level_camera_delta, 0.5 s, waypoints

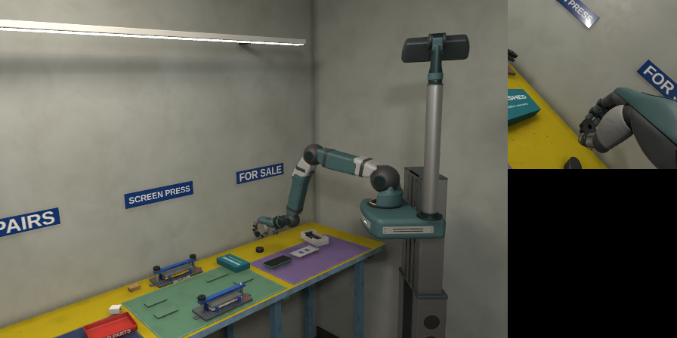R -9 740 2042, -42 83 36, -64 -56 53, 23, tips 15 26 124, 21 65 126, 4 64 125. Base. Camera 871, -1 19 98, 100 4 0

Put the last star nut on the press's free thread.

R427501313499465500485t501514497i499488496m500496498 B500500500
